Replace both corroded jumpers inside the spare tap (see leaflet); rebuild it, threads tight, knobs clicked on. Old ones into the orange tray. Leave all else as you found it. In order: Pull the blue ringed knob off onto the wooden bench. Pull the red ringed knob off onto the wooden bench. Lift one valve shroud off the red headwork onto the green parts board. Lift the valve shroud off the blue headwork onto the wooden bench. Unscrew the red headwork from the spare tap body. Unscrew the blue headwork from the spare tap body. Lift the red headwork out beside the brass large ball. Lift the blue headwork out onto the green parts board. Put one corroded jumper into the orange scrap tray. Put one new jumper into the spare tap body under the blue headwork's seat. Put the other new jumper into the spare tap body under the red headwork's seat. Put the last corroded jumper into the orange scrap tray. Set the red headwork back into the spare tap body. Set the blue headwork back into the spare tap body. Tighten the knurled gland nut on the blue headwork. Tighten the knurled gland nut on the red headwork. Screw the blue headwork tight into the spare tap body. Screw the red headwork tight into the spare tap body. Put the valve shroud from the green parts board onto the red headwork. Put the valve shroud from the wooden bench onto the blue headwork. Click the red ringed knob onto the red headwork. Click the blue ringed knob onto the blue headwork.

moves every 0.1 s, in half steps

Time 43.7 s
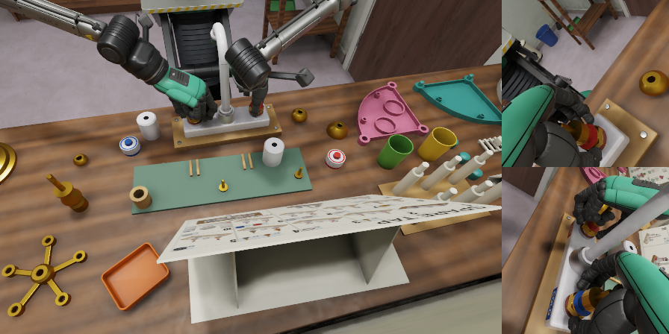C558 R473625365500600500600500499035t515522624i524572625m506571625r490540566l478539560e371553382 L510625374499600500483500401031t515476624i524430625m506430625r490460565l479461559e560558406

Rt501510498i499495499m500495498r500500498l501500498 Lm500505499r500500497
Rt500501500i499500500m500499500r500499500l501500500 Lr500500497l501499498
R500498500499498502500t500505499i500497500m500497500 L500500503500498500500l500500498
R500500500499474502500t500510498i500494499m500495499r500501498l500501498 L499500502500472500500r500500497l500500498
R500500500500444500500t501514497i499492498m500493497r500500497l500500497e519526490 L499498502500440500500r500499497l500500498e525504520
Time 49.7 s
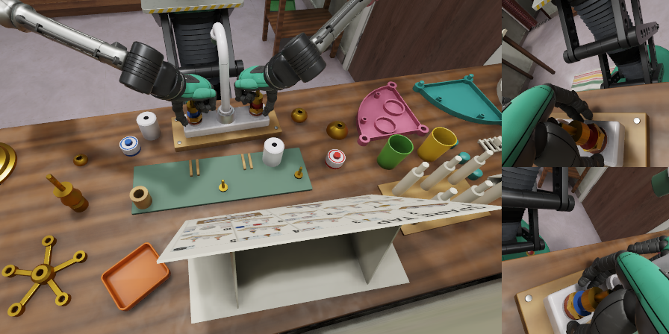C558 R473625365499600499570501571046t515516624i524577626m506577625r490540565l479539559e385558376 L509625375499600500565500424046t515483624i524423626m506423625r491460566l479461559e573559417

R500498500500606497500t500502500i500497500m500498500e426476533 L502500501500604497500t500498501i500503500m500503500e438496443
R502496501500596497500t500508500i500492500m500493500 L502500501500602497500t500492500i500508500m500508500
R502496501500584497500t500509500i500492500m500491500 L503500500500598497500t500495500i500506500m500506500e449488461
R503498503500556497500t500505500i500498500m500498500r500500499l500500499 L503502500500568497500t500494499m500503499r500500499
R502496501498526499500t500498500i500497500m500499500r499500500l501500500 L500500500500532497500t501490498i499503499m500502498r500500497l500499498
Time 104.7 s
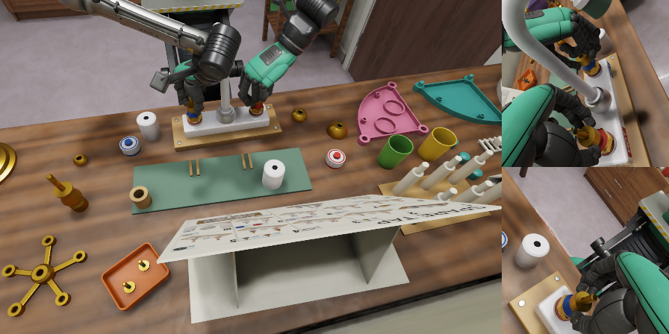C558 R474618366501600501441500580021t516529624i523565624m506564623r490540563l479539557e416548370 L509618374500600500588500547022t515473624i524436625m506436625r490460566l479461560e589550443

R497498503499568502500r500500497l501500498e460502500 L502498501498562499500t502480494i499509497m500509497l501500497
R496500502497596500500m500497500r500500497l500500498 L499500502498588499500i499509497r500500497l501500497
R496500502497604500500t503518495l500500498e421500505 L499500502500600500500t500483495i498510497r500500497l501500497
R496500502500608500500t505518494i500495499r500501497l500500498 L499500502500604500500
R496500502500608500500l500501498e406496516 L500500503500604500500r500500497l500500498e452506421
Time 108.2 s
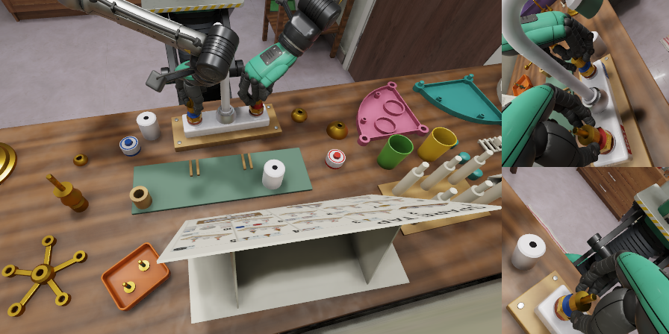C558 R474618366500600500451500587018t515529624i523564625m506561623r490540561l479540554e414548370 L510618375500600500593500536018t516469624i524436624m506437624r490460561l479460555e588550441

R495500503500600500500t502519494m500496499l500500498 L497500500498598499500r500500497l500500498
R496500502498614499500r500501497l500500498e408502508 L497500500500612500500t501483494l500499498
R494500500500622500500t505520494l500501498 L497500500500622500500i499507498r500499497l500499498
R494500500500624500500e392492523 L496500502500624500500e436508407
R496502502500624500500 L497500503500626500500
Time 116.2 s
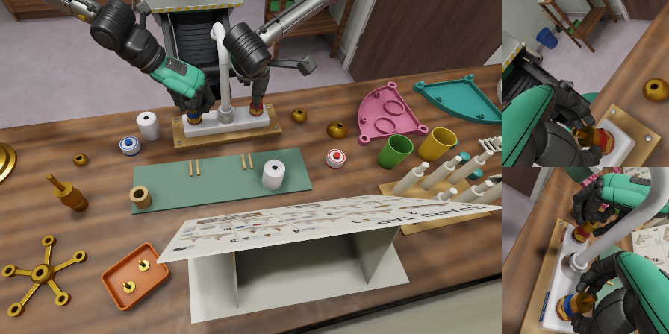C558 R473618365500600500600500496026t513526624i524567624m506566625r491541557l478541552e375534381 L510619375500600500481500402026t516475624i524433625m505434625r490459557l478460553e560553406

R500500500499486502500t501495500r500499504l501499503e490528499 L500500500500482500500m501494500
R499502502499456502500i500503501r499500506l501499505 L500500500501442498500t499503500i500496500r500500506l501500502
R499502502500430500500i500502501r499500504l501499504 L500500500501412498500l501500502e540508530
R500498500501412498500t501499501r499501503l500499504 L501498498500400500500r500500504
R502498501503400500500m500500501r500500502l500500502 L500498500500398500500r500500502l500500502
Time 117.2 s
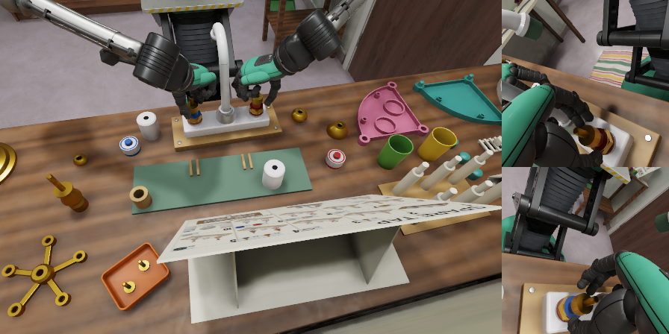C558 R473618365501600500520500598038t515520625i524573625m506573626r490540566l478539560e398550371 L509619374501600500596499471037t515480624i524427625m506428625r490460566l478460559e582554428

R502500501500392503500t500506500i500495500m500495500e594488489 L502498501499398502500t500496500i500503500m500503500
R498500499497394503500t500511500i500490500m500489500 L500496500499402502500t500490500i500509500m500509500
R498502499497408503500t500506499i500498500m500497499e567486500 L499496502500416503500t500489500i500511500m500510500
R498502499499442502500t500501500i500498500m500498500 L496496502499448504500t500497500i500501500m500501500
R500500500499476502500i500495500m500496500 L497498500497480503500t501492498i499502499m500502499r500500498l500499498
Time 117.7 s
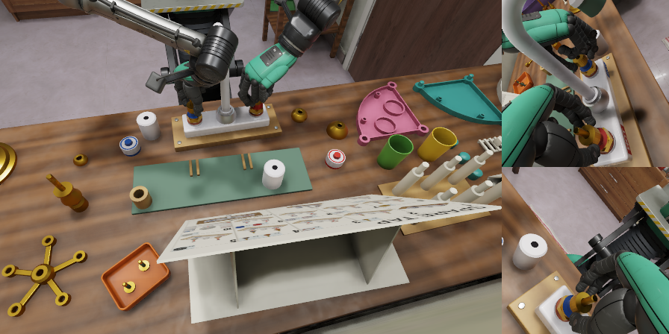C558 R473619366501600501442500582026t515526625i524567626m506567625r490540566l478539560e416547370 L510619374500600501589500545022t514472625i524435625m507435625r490460566l479461559e589550443

R498500499499494502500t500509498i500494499m500495499r500500499l501500499 Lt503484495i498505498m499506497r500500497l500500497
R498500499499512502500t501517496i499493498m500493497r500500497l501500497 L500500500498510499500t503481494i499508498m499508497r500500497l501500497
R498500499499550502500t502521493i499492497m500493496 L499500502500544497500t502481494i499508498m500508497r500500497l501500498
R499500502499588502500m500493497r500500497l501500497e445506499 L497500500500576497500t502483495m500507498r500500497l501499498
R496500502500604500500t504520494i498490497m500493497r500500497l501500497 L497500500500596500500t500489497i499506499m500505499r500500497l500500498e472510438
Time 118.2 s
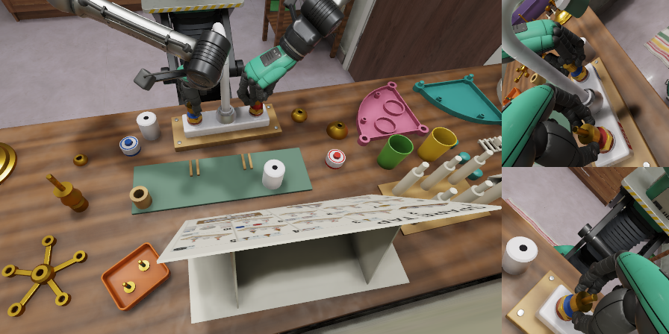C558 R474619365500600500460500592018t513529624i524563625m506561624r490540563l479539557e411548370 L510619374501600500596499528018t516469624i524435625m506436624r490460562l479461556e587552439

R494498500498608499500 L497500500500602500500t500487496i499507498m500505498r500500497l500500498
R494498500498608499500t506519494i498491497r500500497l500500498e406498513 L497500503500604500500t499484495i499508498m500506498r500500497l500500498
R496500499501608498500l500500498 L497500503500606500500t499483494i499509497m500507497l500499498
R496500499501608498500r500501497e405486526 L497500503501606498500r500499498l500499498e441502422
R496498502498608499500 L497500503500606497500i499508498
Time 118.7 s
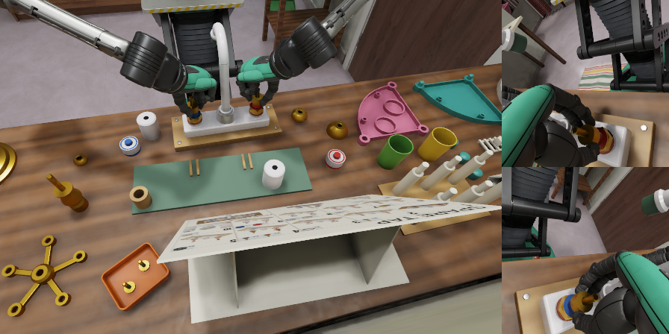C558 R474619365499600500560500580017t513530624i524563625m506562624r490540559l479539553e389547373 L510619374499600500574501433018t515470624i524437624m506437624r491460558l479460552e575554420

R496498502498608499500l500501499e420468534 L499500504500604497500i499507498m500506498r499499498l500499499e438494438
R497498503498604499500t504512497i499493498m500495498 L499500504500602497500t500488497i499504499m500504499r500500499
R497496503498592499500t501503500i500498500m500499500l500500501 L502502504500598497500t500497500i500501500m500501500r500500501
R499496502498576499500t500499500i500501500m500501500r500500501l500499501e483444520 L502502504500592497500t500501500i500499500m500499500l500501501e455490466
R500496503500550497500t500498500m500501500 L502502504500562497500i500498500m500498500
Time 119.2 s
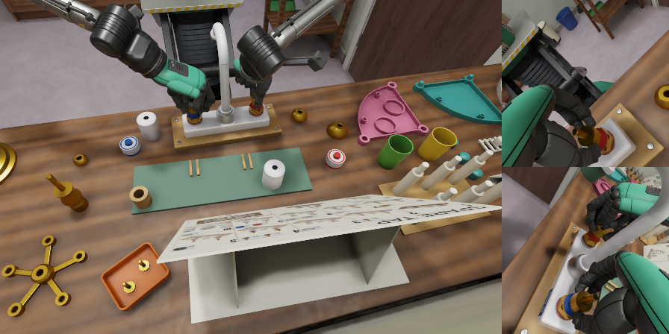C558 R473619365499600500600501507020t512529624i524564626m506563625r490541558l479539553e376537380 L510619375499600500494500400021t516472624i524437625m506437624r490459558l478459551e562553407

R500496503500524497500t500498500i499502500m500501500 L502500501500530497500t499500499i500497500m500497500
R500498503500510500500t501498500i500502500m500502500e492504503 L502500501498510499500t499501499i500497500m500497500
R500498500499502502500t501494500i500507500m500507500r500499502l501500501e494516500 L500500500498500499500t499505499i500494500m500494500r500501502l501500502
R500500500499476502500t502494500m500508500r500498503l500500503e491538498 L500500500498464499500t499506500m500494501r500502503l501502503
R500500500500444500500i500505500r500498503l500500503 L498498499500426500500i500495501m500495501r500502503l500501505
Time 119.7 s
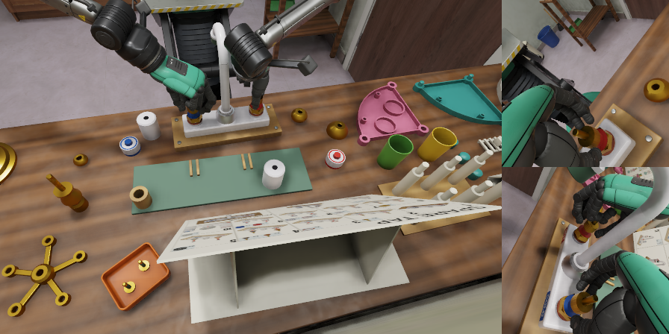C558 R473619365499600500600501502033t513523624i524571625m507570625r490540560l479539554e375538381 L510619375500600500490500401033t515478624i524430625m506430624r491460560l479460554e561553407

R500500500503420500500r500500502l501499503 L501498498500406500500t500502501m500497501r500500502e545506534
R502500501503406500500r500500502l501500502 L501500498502400501500r500500502l500500503
R502500501501398498500r500500502 L501498498502398501500r500500502
R502498501501394498500r500500502l500500502e576524468 L500498500500396500500r500500502l501500502e562500562
R500498503500392500500 L502498501500396500500
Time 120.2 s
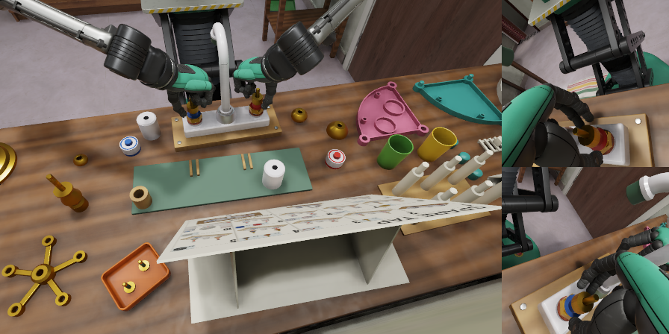C558 R473619365500600500573500569037t514521624i524573625m506573625r491539563l479539558e386549374 L509619374500600500564500423038t515480625i524427626m506428625r491461563l479461558e574554418

R500498503500390500500r500501501e596506472 L502498501500394503500r500499501l500500501e558492577
R500500503500390503500r500501501l500501501 L500498500500394503500r500499501
R502500501500392503500i500499500r499501502e597492486 L501498498499394502500t500498500i500502500m500501500r499499502
R500502500499394502500t501506500i500493500m500494500e590484491 L502498501499400502500t500493500i500508500m500507500
R501502498497396503500t501511500i500489500m500489500r500500501 L500496500499406502500t500491500i500509500m500508500r500500501
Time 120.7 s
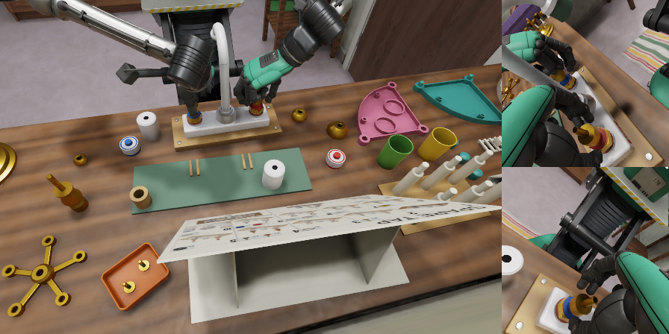C558 R473619366501600501483499599036t514521624i524572625m506573625r490540566l479539560e409549370 L510619374501600501600499506035t515479625i524429626m506428625r490460566l479461559e587552437

R500502497497422503500t501502500i500498500m500498500 L499496502499430502500t501492499i500504499m500503499r500500499l500500499
R500500497497462503500t500505499i499499499m500500499r500500499l500500499 L497496500497466503500t500497500i500503500m500502500r501500500l501500500
Rt500511497i499497499m500499499r500500497l500500497 Lt500501500i500501500m500502500
Rt501518495i499492498m499493498l501500497 Lt501494498i499505499m500504499r500500499
Rr500500497 Lt501490497i499505498m500504498r499500497l500500497
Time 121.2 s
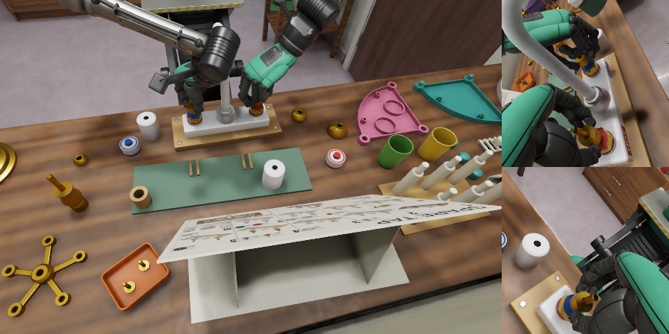C558 R474619365500600500442500582020t515529624i523564625m506564624r490540564l479539557e416549370 L510619374500600500589500545021t515472624i524436625m506436625r491460566l479461559e589551443

R497500503500524500500t501518495i499492498m500494499r500500497l501501498e487496499 L499498502500524500500t501491498m500502499
R497498503500560500500i499491498m500495499r500500497l500500498 L499498502500558497500t500491498i499505499m500502500r500500497l501500497
R497500503500588500500t502519495r500500497l500500498e441502501 L499500502500584497500t500488497i499507498m500504499r500500497l501499497
R497500503498606499500t503519494r500500497l500500498 L497500500500602500500t500487496i499509498m500506498
R499500502498618499500t504519494l500501498e403500511 L499500502500614500500t500485496r500500497l500500498
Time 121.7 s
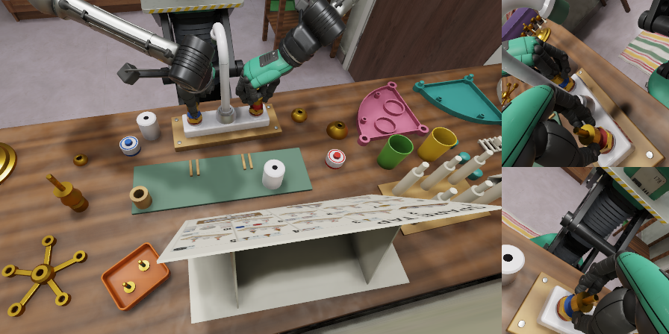C558 R473619365500600500494500600018t513529624i524562625m506562624r490540560l479540554e405549370 L510619374501600500600499492019t516470624i524437625m506437624r490460561l479460555e585553433

R497500500500622500500m500496498r500501498l500501498 L497500503500622500500t501483494i499510497m500506497r500499497l500500498
R497500500500624500500e394488527 L497500503500624500500t501482494m500507497l500500498
R499500502498624499500 L497500503500624497500r500499498l500499498
R499498502498622499500t504513496i499494498m500496499r500501499l500501499e410468539 L500500503500620497500t501486496i499507498m500504498e428488427
R499498502500604497500t501504499i499498499m500498500r500500499l500500499 L500500503500604497500t500495499i499502500m500501500r500500501l500500501
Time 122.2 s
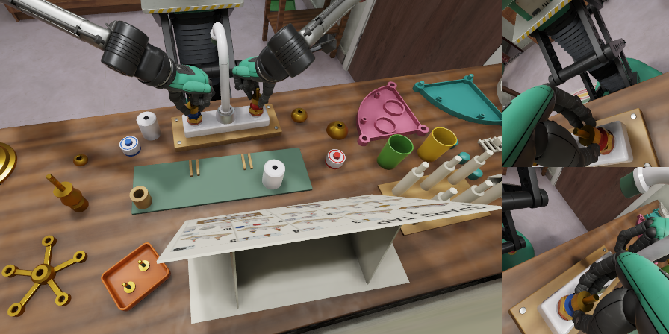C558 R473619365499600500586501551018t513530624i524563625m506563624r490541558l478541552e380545377 L509619374499600500539500408018t515471624i524438625m506438624r490459557l479460552e568555413

R502498501500586497500t500499500i499500500m500501500r500500501l500500501 L500500503500586497500t500501500i500499500m500499500
R502498501498576499500t500498500i500501500r500499501e486438517 L502500504500576497500i500499500m500498500e461490471
R502496501498554499500t500498500i500501500m500502500l500500501 L502502501500556497500t499501500i500498500m500497500
R500496500498528499500t500498500i500502500m500502500 L502500501500530497500t499501500i500497500m500497500
Rt501495500i500506500m500506500r500500501l500499501e499500502 L502502501498512499500t499504500i500493500m500494501r500501501l500500501
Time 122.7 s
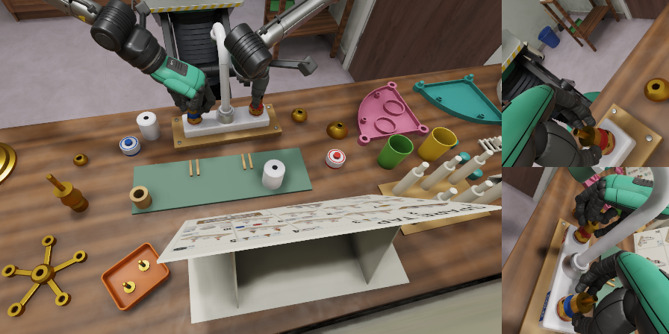C558 R473619365500600500600500497024t512527624i524565625m506566624r491540558l478541553e376534381 L509619375500600500482500402024t515474624i524435625m506435624r490459559l478460553e560553406

Rt502493500i500507500m500506500r500500502l501498503 Lt499506500i500492500m500493501r500500503l500500503
R502498501500482500500t502495501m500505501r499501504e490532499 L500500500500474500500m500494501r500500504l500500503
R500500503500454500500i500503500r500500504l501499503 L500498500501436498500t500502500r500500504l500500503
R499500502500428500500r500500504 L500498497500410500500r500500504e542508531
R500500500500408500500m500501500r500499503l500500502 L500498497500400500500r500500502l500500502
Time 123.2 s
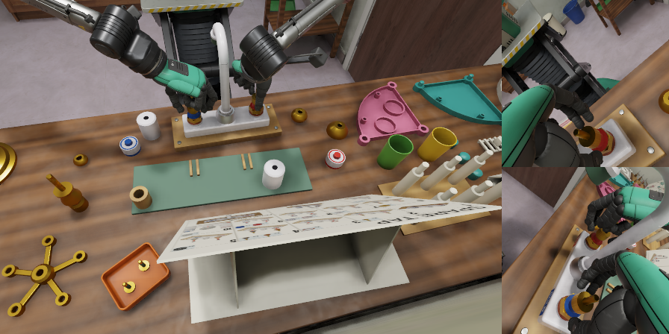C558 R473619365499600500598501518037t514521625i524572625m506572625r490540563l479539556e376542380 L509619375500600500509500400037t515480624i524427625m506428625r490460563l478460557e564554409

R500500500503396500500r500500502l500500502 L500498500500396500500r500500502e560504553
R502500501503392500500r500500502e578528465 L502500501502394501500
R502498501502392501500l500500502 L503498500500394503500l501501501
R502498501500392500500e596508472 L501496498499396502500l501501501e559494575
R500500503502392501500 L500498500499396502500
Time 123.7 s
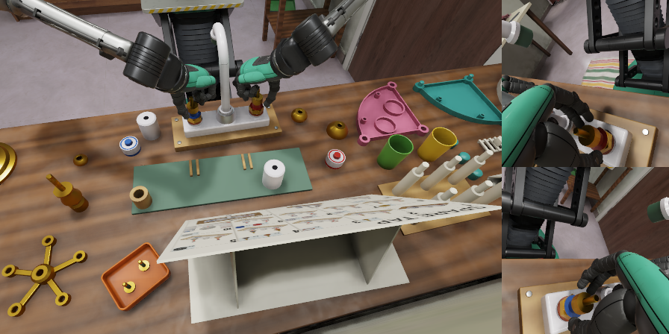C558 R473619365501600500535500594037t515521625i524573625m506573625r490540566l479539560e394549372 L509619374501600500590499457037t515479624i524427625m506428625r490460566l479461559e580554425

R500500503500390503500e595500485 L500498500499396502500
R500500503499392502500t500507499i500495500m500495500 L502498501500398503500t500494500i500505500m500505500
R501500498497394503500t500511499i500489500m500489500e579490498 L500498500499402502500t500489500i500511500m500511500e530480563
R501502498497414503500t501504499i500499500m500499500 L497496500499422502500t500496500i500502500m500502500
R498500499499450504500t501508498i499499499m500499499r500500498l500501498 L496496502497456503500i500501500m500501500
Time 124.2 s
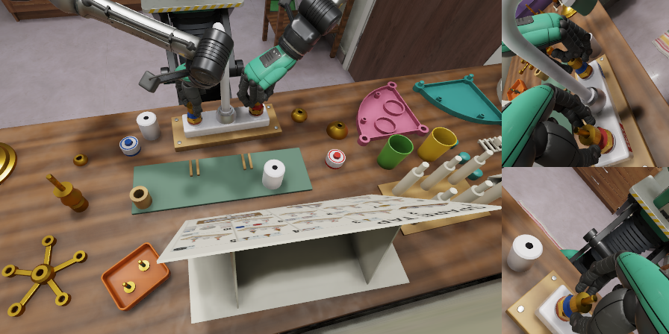C558 R474619366501600500447500585024t515527624i524566625m506566625r490540566l479539560e415549370 L510619374501600501591499541023t515472625i524434625m506435625r490460566l479461559e588550441

R497502500499482502500t501514496i499498498m500498498r500500497l501500497 L497498503499484502500t500501500i500504500m500503500
R498500499499496502500t501518495i499493498m500494497l501500497 Lt501492498i499505499m500505499
R499500502499518502500m500495498r500500497l501501497 L500500500498516499500t501485496i499508498m500507497r500500497l500500498
R497500503499560502500t502517495i499494499m500496499r500500497l501500497e467502498 L500500500498552499500t500498500i500501500m500501500r499500500l500500501
R497500503497592500500r500500497l500500498 L500498500498582499500t500493498i499505499m500504499r500500499l500500499
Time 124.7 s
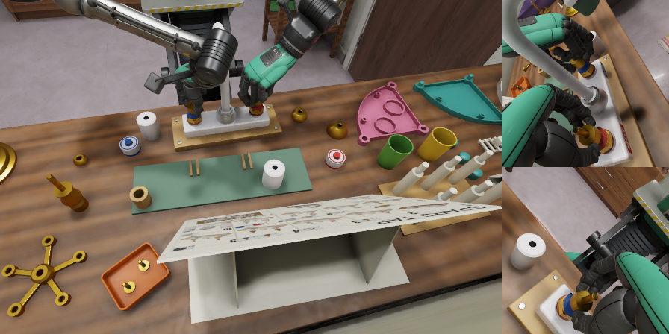C558 R474619365500600500455500589019t514530623i523564624m506563623r491540562l479540555e414549370 L510619374501600500595500533020t516471624i524436625m506437625r490460564l479461558e588551441

R496500502500606500500t504518495i499494499m500497500r500500497l500500498e421502502 L497500500500598500500t500486496i499510497m500508497r500499498l500499498e470512437
R496500502500608500500r500500497l500500498 L497500500500604500500t501482494i498512496m500510496r500500497l501500497
R496500502500610500500l500501498e403498516 L497498503500604500500m500508497r500500497l501499497
R495500503498610499500t506517495i499493498m500496499r499501498l500501498 L497498503500604500500r500500497
R496500505498608499500e404486528 L497500503500604497500l500500498e440500423
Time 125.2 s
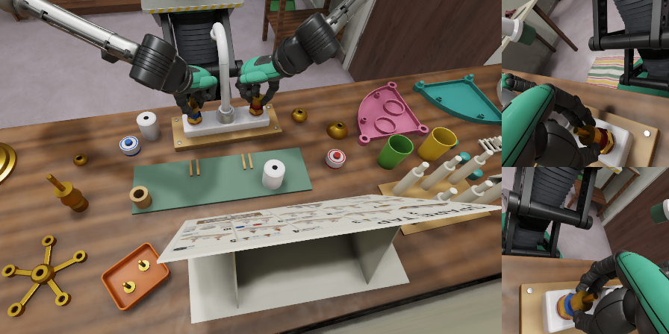C558 R473619365499600499547501588018t513531623i523565625m506563624r490540558l479540552e392549373 L509619374499600500583500445018t516470624i524437625m506438625r490460561l479460555e578554423

R497500503500608500500l500501499 L499500504500606497500t500482495r500500497l500500498
R497500503500608500500r500502499e424470535 L500500503500606497500e438494438
R499498504500602497500t503509498i500496499m500498499r500501500 L500500503500602497500t500490497i499506498m500504498r500500499
R502498504500590497500t500501500i500499500m500499500r500499500l500499500 L500500503498596499500t500499500i500501500m500501500r500500501l500500501
R502498504498572499500t499499500i499500500m500501500e484450515 L503502503498586499500t500501500i500499500m500499500e458490469
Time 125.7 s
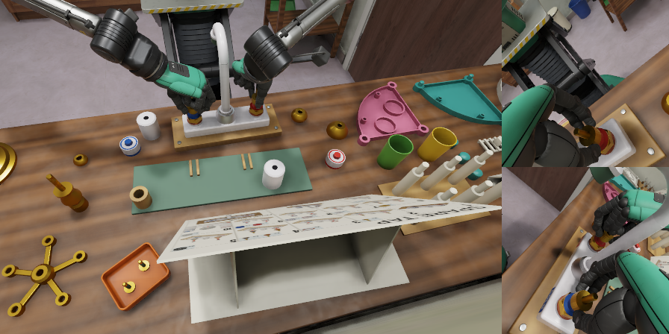C558 R473619365499600500598501517019t513530624i524565625m506563624r490541557l478541551e375542380 L509619375499600500506500400019t516472624i524437625m506439625r490460559l479460553e563554408

R502498504498544499500t500498500i499501500m500502500 L502502501500554497500t500501500i500498500m500498500r500500501
R500498503500522497500t501498500i500502500m500502500 L502500501500524497500t500501499i500497500m500497500
R502498501t501498500i500503500m500503500 Lt499501499i500497500m500497500
R500498500500496500500t502493500i501506500m500506501r500500503l500500502 L500500500500494500500t499506499i500493500m500491500r500500502l500500502
R500498500499470502500t502494500m500506501r500499504l501499503e498534496 L500500500500458500500t499507500i500493500r500499503
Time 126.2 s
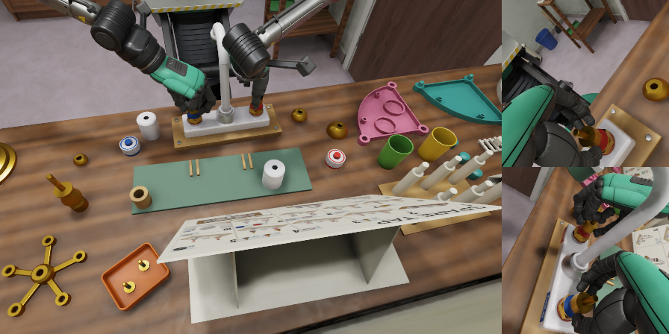C558 R473619365500600500600500498028t513526624i523569625m506568624r490540558l478540552e374537381 L509619375500600500483500402028t516476624i524433625m506433625r491460561l478460555e560552406

R500500500499442502500r500501505l500501504 L501500498500422500500t499505500r500500504
R500500500502418501500t501498500r500501504l501499505 L501500498500404500500t500501501m500498501r499500503l500500502e548506536
R502498501503402500500m500501500r500501503 L500498497500400500500
R502500501501396498500r500500502l501499503e565532469 L500498500500398500500r500500502l500500502
R500500503501394498500r500500502l500500502 L499498502500396503500t500499500
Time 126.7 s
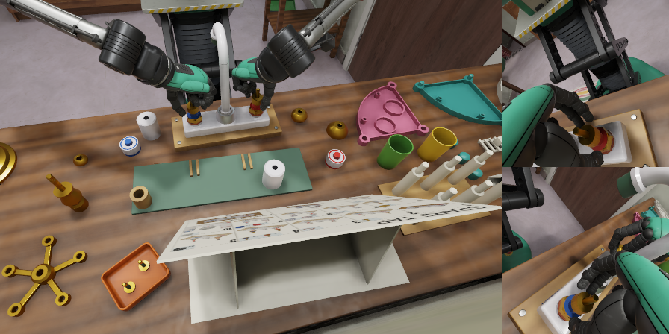C558 R473619365500600500576500565036t514521624i524572625m506572625r490540564l479539558e383549376 L509619374501600500559499419038t515480624i524427625m506428626r490460565l478460558e571554415

R500500503502392501500i500501501r500500502e591512468 L500496500500394503500e563496574
R502500501500390503500 L503498500500394503500
R502500501499390502500e597500481 L503498500499394502500l501501501
R502500501499392502500t501502501i500497500m500499501e593488488 L500498500499396502500t500498500i500501500m500503500
R500500500499394502500t501507501i500492500m500493501e587482494 L499496502499400502500t500492500i500507500m500508500
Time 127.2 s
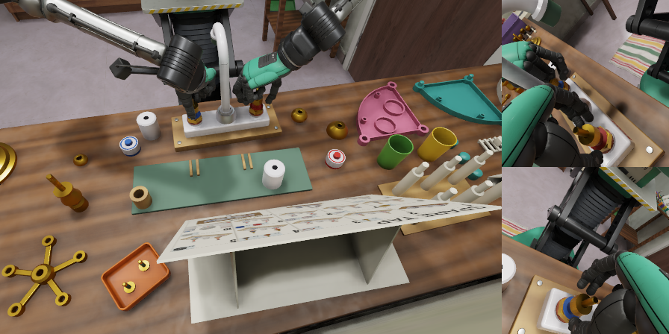C558 R473619366501600500489500599036t514521624i524572626m506572625r490540566l478539559e406550370 L510619374501600500600499501036t515479624i524427625m506428626r490460566l479461559e585552434

R498502499499398504500t501509500i500491500m500492500 L499496502499408502500t500489500i500511500m500506500
R498502499499430504500t500506499i500496499m500497499 L497496500499438504500t500495500m500506500
R498502499497470503500t501512497i499494498m500496498r500500498l500500498 L497498500t500496500m500505500
Rt501519494i499493497m500493497r500500497l501500497 Lt501495498i500501499m500503498
Rt501519494i499492498 L497498500498500499500t501486496i499504498m500505497r500500497l500500498
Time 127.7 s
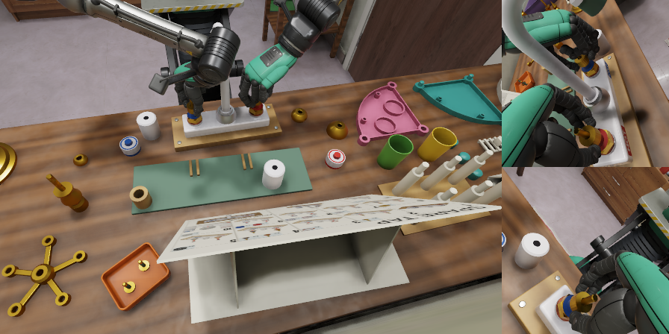C558 R474619366500600501442500582020t516528624i523563624m506563624r490540564l479539558e416549370 L510619374500600500590500545021t515472625i524437625m506437625r490460566l479461559e589550442

R497500500499500502500t501519494i499492498m500494498r500500497l501501497 L499498502t502484495i499505498m500505497
Rr500500497 Lt501484495r500500497l501500497
R499500502499502502500l500500498 L497498500500502500500r500500497
R499500502497532500500r500500497l500500498e486498498 L498498499500528500500t501488497m500504499l501499497
R497500503497568500500l500500498 L500498500498564499500t501486496r500500497e488520471
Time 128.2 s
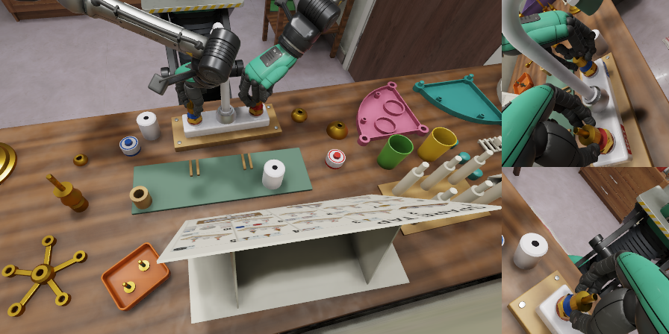C558 R474619366500600501444499583018t516529624i524563625m506562623r490540560l479540555e415549370 L510619374500600500590500543018t515470624i524437625m506438624r490460562l479461556e588551441

R496500502497592500500 L499500502498588499500t501483495i499507498m500506498r500500497l500500498
R496500502498608499500r500501498l500501498e419502504 L499500502501606498500t501482494i498509497m500507497l500500498
R497500500498620499500 L497500503501618498500r499499497l500500498
R497500500500624500500e394492521 L497500503500624500500l500499498e439510409
R497500500500624500500t504518494r499501499l500501499 L499500504500624500500
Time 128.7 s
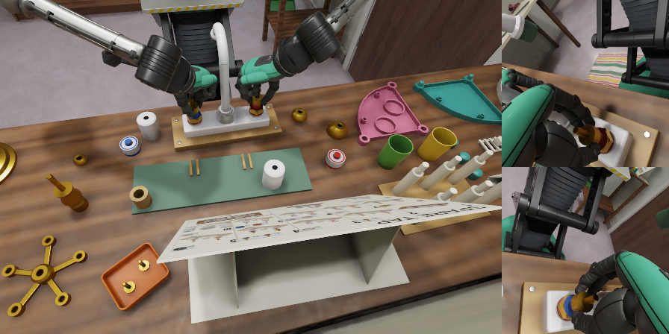C558 R473619365500600500541500591018t514529624i524562625m506562624r490541557l478541552e394549372 L510619374500600499585500447018t516470624i523436625m506438624r490459558l479460552e578556424

R497500500498624499500e400476535 L499500504501624498500e428492418
R499498502498620499500t503512497i499495499m500496499 L500500506501618498500t500488497i500505499m500504499e430484428
R499498502498602499500t501502500i500498500m500499500r501500500l500499500 L502500504500602497500t500497499i500501500m500501500
R500498500498586499500t500499500i500500499m500500499r501499501 L502502504500588497500t501500500i500499500m500499500
R502498501498572499500t500498500i500501500m500501500 L503502503500576497500t500501500i500498500m500498500e463490473
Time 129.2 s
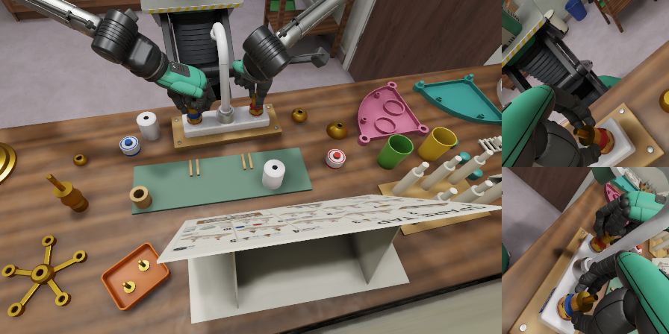C558 R473619365499600500598501519020t514529624i524564625m507564624r491541557l478541551e376541380 L509619374499600499504500400021t516472624i523436625m506437625r490459557l479459552e563554408

R502498501498548499500t500498500i499502500m500501500 L503502503501550498500i500497500m500497500
R500498500498522499500t500498500i500502500m500502500 L502500501501524498500t499501499i500497500m500497500
R500498500500508500500t501493500i500506500m500507500r500500502l501500501e496506502 Lt499505499i500493500m500493500r500500502l500501502
R500498503500500500500i500506500m500507501r499500504l501499503e490518502 L499500502498496499500t499506500m500493501r500502503l501502503
R499500502500472500500t501496500i500505500r499499503l501499506e490542499 L499500502500462500500r500501505l500501505
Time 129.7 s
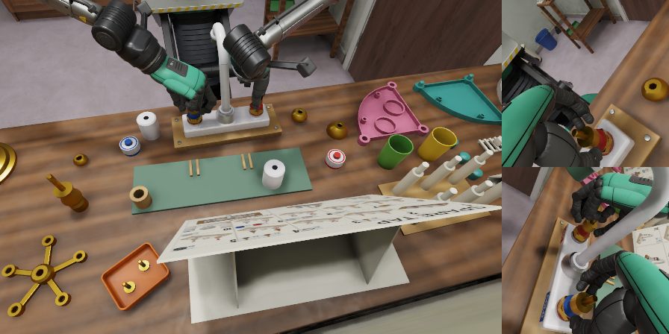C558 R473619365500600500600500497033t514522624i524570625m507570624r491541559l479540552e374538381 L510619375500600500482500402033t516478624i523429625m506430625r490460559l479461553e560553406

R500500500500442500500i500503500m500502501r499501504 L500498500500424500500t499502500l500500503
R500500500500418500500r500500504 L501498498500404500500i500499501m500499500l500500502e546506535
R502500501500406500500m500501500r500501503l500499502 L501498498502400501500r500500502l500500502
R502500501503398500500r500500502l500500502 L501498498502398501500r500500502
R502498501503392500500r500500502l500500502e580522466 L500498500499396502500t500500501r500500502l501500502e561500564
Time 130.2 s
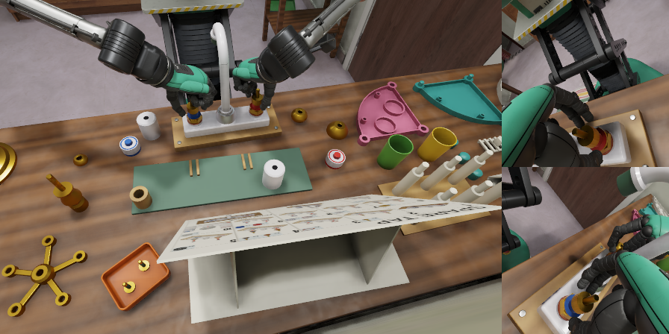C558 R473619365500600500578501563037t514521624i524573625m507572625r490541564l479539558e382550376 L510619374501600500558500418037t515479624i524427626m506427625r490460564l478461558e572555415

R500498503500390500500 L500498500499396502500r500500502l501500502
R500498503500392500500r500499501e595504474 L502498501500396503500
R500500503500392503500 L502498501500394503500
R500500500500392503500t501501500m500499500e597488486 L501498498499394502500t500497500i500503500m500502500e544482578
R500502500500394503500t501507500i500494500m500493500 L500496500499400502500t500492500i500508500m500508500
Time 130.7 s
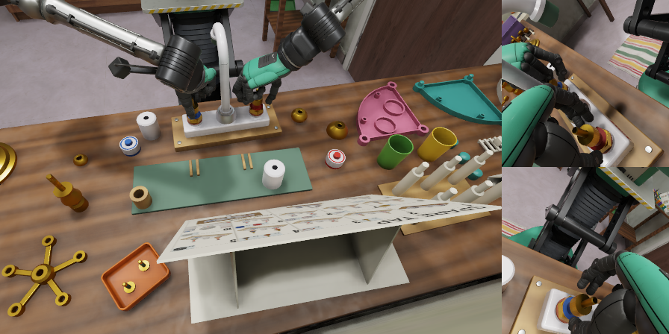C558 R473619366501600501491499600037t515521624i524573625m507573625r490540566l479539560e405551370 L510620374501600501600499499036t515479625i524428626m506428625r490460566l479461560e585553434

R498502499497396503500t500511500i500489500m500489500e576482498 L499496502499408502500t500494500i500506500m500506500
R498504499497424503500t500504500i500495500m500496500 L497498503499434502500t500499500i500502500m500501500
R498500499497462503500t500504499i499501500m500501499r500500499l500500499 L497496500497466503500t500496500i500505500m500503500
R498500499499488502500t501510497i499501499m499500498r500500497l500500497 L498498499499488502500t500496499i500503499m500503499
Rt501517495i499496498m499495497l501500497 Lt501488497i499506498m500506498r500499498l500500498
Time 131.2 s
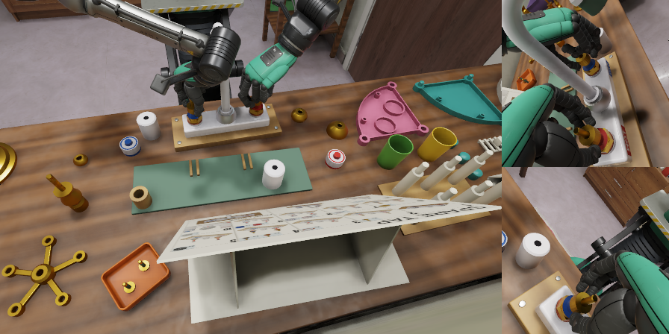C558 R473620366500600501440500580024t515527624i523567625m506566624r490540565l478539558e416549370 L510619374500600500588500547022t515472625i524436626m506435625r490460566l479461560e589551443

R500500500499528502500r500500497 L499500502500524500500t502481494i499509497m500509497r500500497
R497500503499570502500t502517495i500494499m500494499r500500497l501501498e459504499 L499500502498556499500t502480493i499510497m500509497r500500497l501500497
R496498502497596500500l501501498 L499500502498578499500i499511497r500500497
R494498500498604499500t504517495i499494499r500500497l500500498e421502505 L499498502500588500500t500482494r500500497l501499497e473510442
R494498500500606500500t505518495i499493499m500496499l500500498 L497500503500592500500r500500497
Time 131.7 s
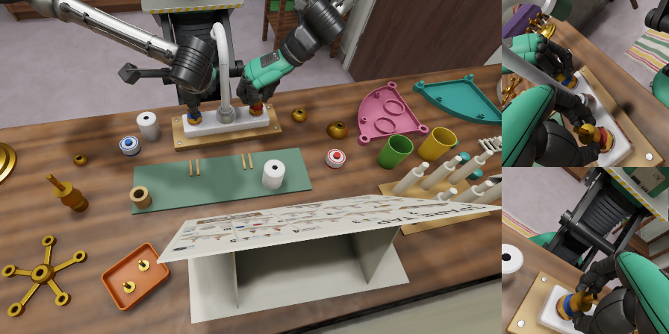C558 R474620365500600500485500599018t513530623i524564624m506561623r490540561l479540555e405550370 L510619374500600500600500508018t517469624i524436625m506437625r490460562l479461556e585553435

R496500502500606500500t505518495m500495499r500501497l500500498e409496516 L497500503498592499500r500500497l500500498
R496500502500604500500l500501498 L497500503498592499500r500499497l500500498
R496500502498604499500t505517495e407488528 L497500503501592498500t500484495i498509497m499507497r500500498e449502431
R496500502498606499500t502507498i499497499m500498499 L499500504501592498500t500493498i499504499m500503499r499500500
R497498503498604499500t500499500i499500500m500500499r500499501l500499501e423470534 L500500503500592497500t500499500i500499500m500499500r500500502l500500501
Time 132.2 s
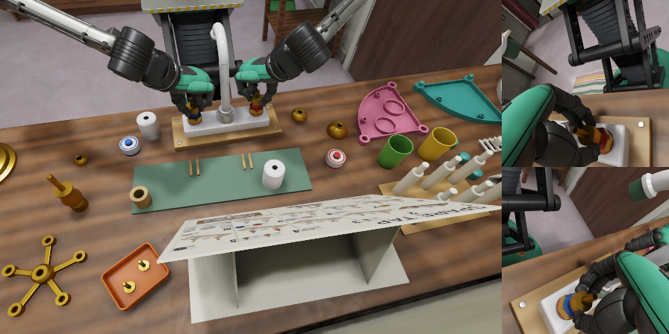C558 R474619365499600500577501563018t513530624i524564625m506561624r490541558l478541552e383548376 L510619374499600500567501425018t515471624i524437625m506437624r490460558l479460553e574554418

R499498504501578498500i500501500m500501500 L500500503498568499500t501500500i500498500m501498500
R499498504501540498500t501498500i500502500m500501500 L500500503498536499500t500500499i500497500m500497500
R499498502500514500500t501498500i500502500m500502500 Lt499501499i500497500m500497500
Rt501497500i500504500m500504500 Lt499502499i500496500m500496500
R500500500498474499500t501491500i500510500m500512500r500500502l500500502 L500500500498474499500t498509500i500491500m500491500r500500502l500500502e512494511
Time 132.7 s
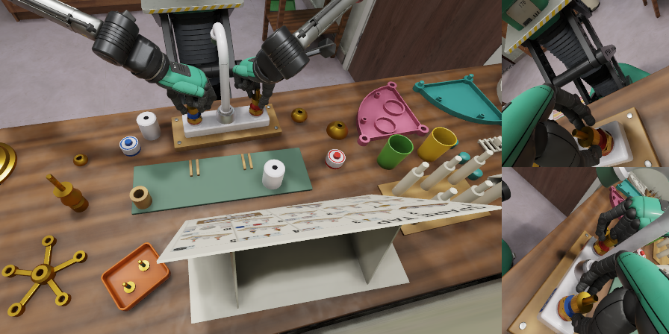C558 R473619365499600500595500532025t512526624i523567625m506565624r490540559l478540553e377544379 L510619375499600500539500408026t516474624i524433625m506433625r490460560l478460554e568555412

R499500502500432500500t502490500i500510500m500512501l500500503 L498500499500438500500t499512500i500490500m500490500r500501503l501501504
R500500500500404500500r500501504e563526470 L501498498500414500500t499508501m500492501
R502500501502396501500r500500504 L503500500500408500500i500496500r500500502
R503506503502396501500t501499501r500501503l501500502e589516471 L503506500500408500500r500500502l500500502e551496566
R500516503502396501500r500500502 L503516500500406503500
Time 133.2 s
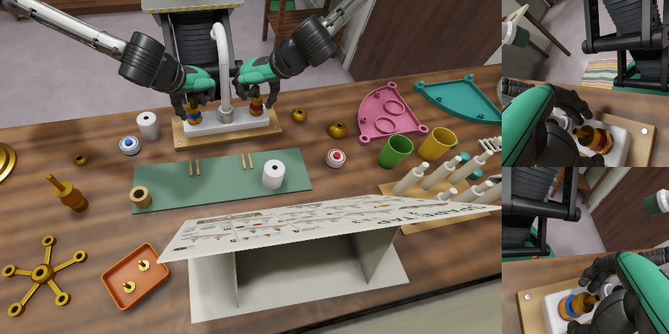C558 R473620365500600500545500589046t514516624i523577625m506577625r490540564l478540557e392550372 L510620375501600500589499454047t515484625i524423625m506423625r490460564l479461558e579554425

R500522503500396500500r500500502l500500502e595512482 L501522498499406502500r500500502
R500524503499396502500t500502500l500499502e593508488 L502524501499406502500t500498500i500501500m500502500
R500522500500396503500t500507500i500494501m500494501e587502494 L500518500499410502500t500492500i500506501m500507500
R500518500500398503500t500511500i500489501m500489501e578500499 L500514500500414503500t500488500i500511501m500511500
R500512500499426502500t500502500i500498500m500498500e552498501 L499508502500440503500t500497500i500501500m500502500
